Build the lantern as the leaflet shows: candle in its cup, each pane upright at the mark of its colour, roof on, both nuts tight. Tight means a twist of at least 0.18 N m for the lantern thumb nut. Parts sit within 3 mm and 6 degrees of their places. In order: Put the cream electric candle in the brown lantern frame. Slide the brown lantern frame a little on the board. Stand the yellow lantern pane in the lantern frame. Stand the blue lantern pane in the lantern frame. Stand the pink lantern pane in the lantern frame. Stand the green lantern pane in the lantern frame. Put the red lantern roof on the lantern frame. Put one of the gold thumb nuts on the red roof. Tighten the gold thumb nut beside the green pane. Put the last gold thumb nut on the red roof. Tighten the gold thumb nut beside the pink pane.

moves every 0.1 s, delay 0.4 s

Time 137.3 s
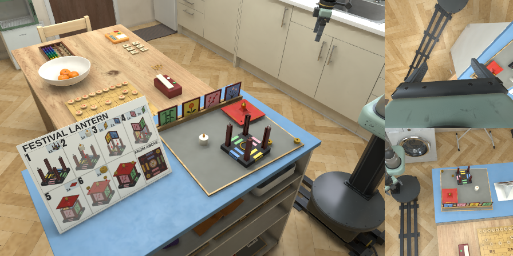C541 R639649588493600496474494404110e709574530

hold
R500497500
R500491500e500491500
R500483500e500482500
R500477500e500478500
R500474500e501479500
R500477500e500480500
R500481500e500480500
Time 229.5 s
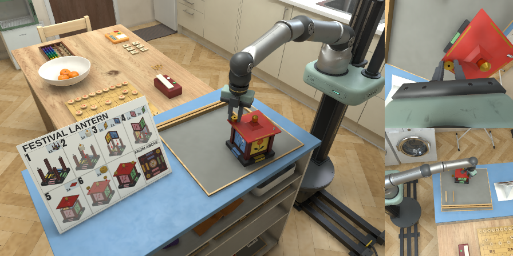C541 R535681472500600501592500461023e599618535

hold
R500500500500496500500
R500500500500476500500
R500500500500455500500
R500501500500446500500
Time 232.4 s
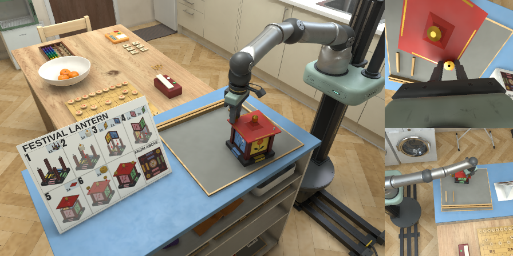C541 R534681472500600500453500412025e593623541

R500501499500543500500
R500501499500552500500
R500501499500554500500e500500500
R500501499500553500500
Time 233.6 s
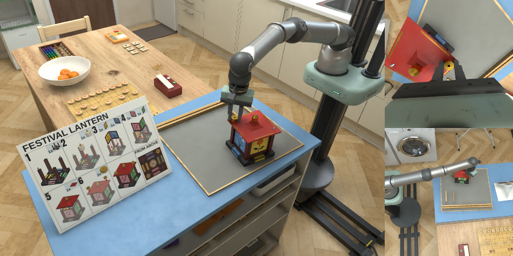C541 R535681472500600500408500539024e594621540

R500501499500553500500
R500500499499553500500
R500500499500553500500
R500501499500553500500
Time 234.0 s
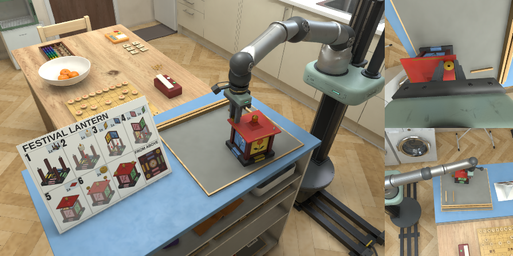C541 R535681472500600500466500594024e596620538

R500500499500553500500
R500500500500554500500
R500500500500550500500
R500500500500531500500
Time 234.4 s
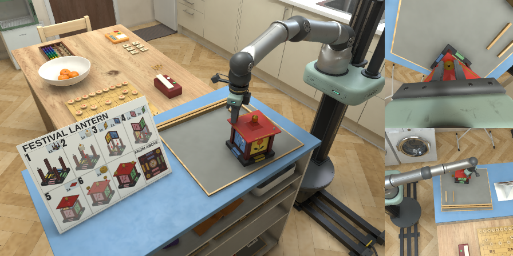C541 R535681472500600500545500589024e596620538

hold
R500500501500503500500
hold
hold
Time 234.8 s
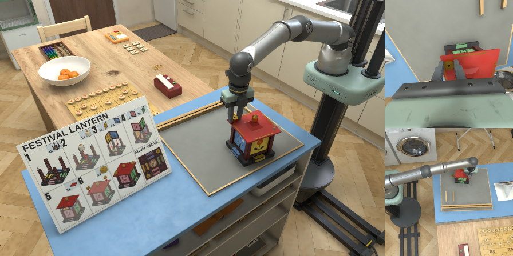C541 R535681472500600500595500531025e598619536

R500500500500500500510
R500500501500500500509
hold
R499500500
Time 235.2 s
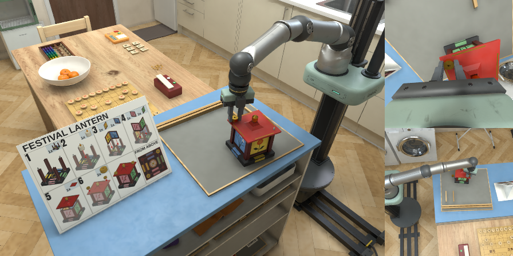C541 R535681472500600500598500521025e598618536

hold
hold
hold
R502482502499491503500
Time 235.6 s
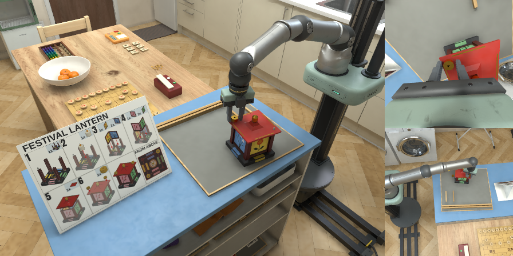C541 R535681472500600500598500521034e598618536

R506465504498481506516e506461520
R517457507497473508500
R527461506498468509500
R542473505499467510500
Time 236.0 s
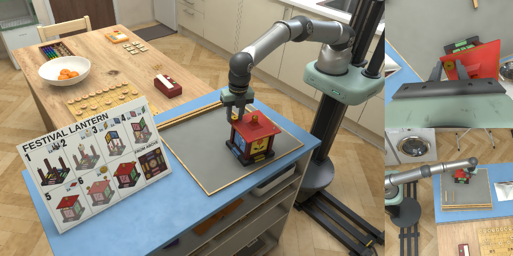C541 R534681472500600500598500521034e598619536

R552489504499468511500
R555503505501468511500
R553511504503468512500e528469520
R543522503504468513500
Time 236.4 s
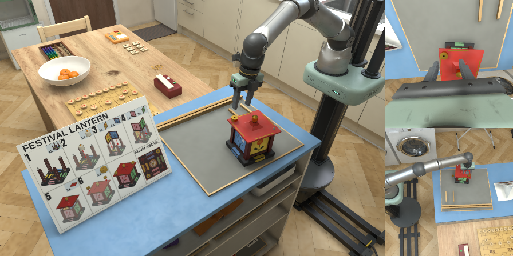C541 R541664474489599495582512556050e604596548

R532534502504467514500
R521545501506467514500
R513551500507469515500
R505553499507473514500e499511476
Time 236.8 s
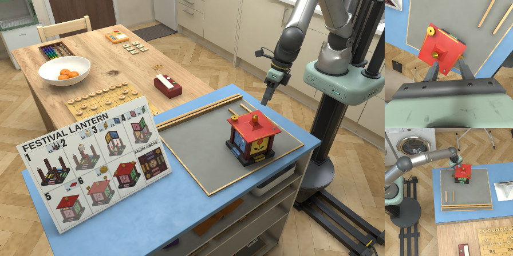C541 R564664476476596487541523588050e618577559

R501550499507476513500e498515473
R499543500506480511500
R500534500505484509500
R500524500503489507500
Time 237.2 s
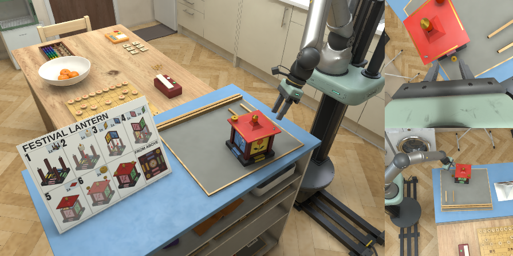C541 R575682476463590479488518598050e623575556

R499516500502494504500
R499508500502497502500
hold
hold
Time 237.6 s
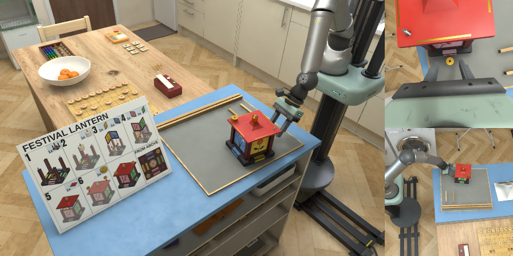C541 R575702476455586474456504590050e623581545

hold
R500500500
hold
hold
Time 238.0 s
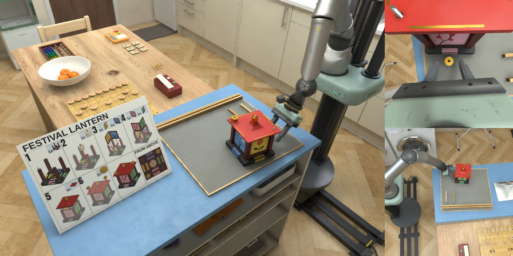C541 R575706476454585473450500587050e623584541

R497508499500500500490
R495515497
R494515496
R495511497
R497506499
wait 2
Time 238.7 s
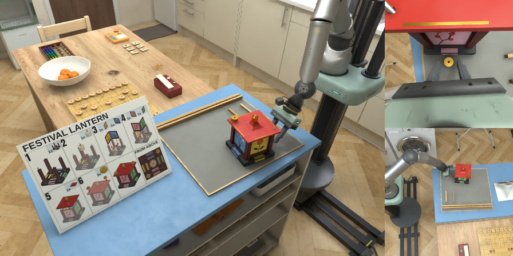C541 R574709475454585473450500587040e621586540

R500500500500500500460
hold
hold
hold
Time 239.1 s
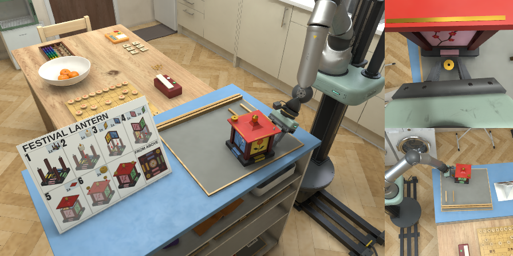C541 R572712474454584473450500587040e619589538

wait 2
R500485500500498500500
R500468499500496500500
R501454499500495500500
R500447500500495500500
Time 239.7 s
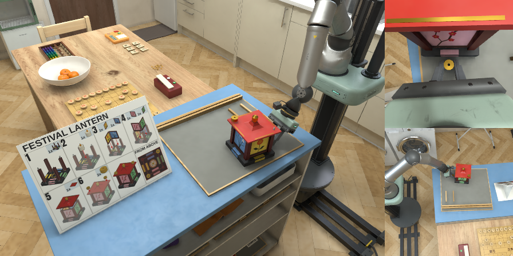C541 R572712474454585473450500587025e619589538

R501443499500494500500
R500442498500493500500
R500443496500493499500e500484537
R499444493500493499500e499489532
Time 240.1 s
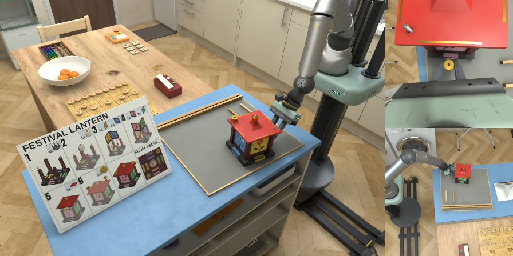C541 R572700474455584471446500584025e623581544

R496447486500492500500e497494521
R495455478500492500500e493501509
R492482471500494500500e485511493
R492510468500495501500
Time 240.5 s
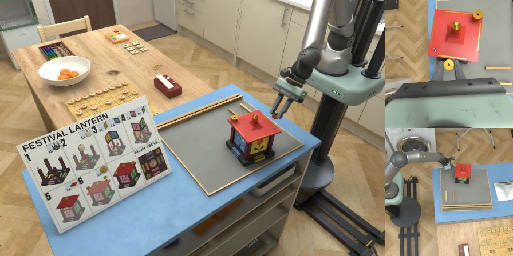C541 R573674473458585467438500579025e626572560

R494525477
R498527491
R500521499
R500515500
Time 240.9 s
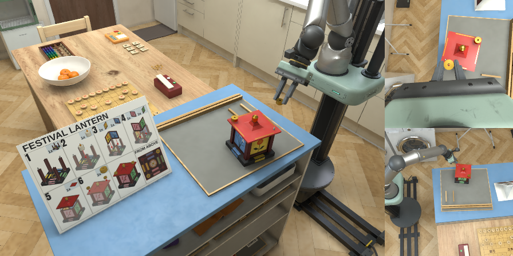C541 R570657465462585463430500571025e622572564

R500508500
hold
hold
R500500501
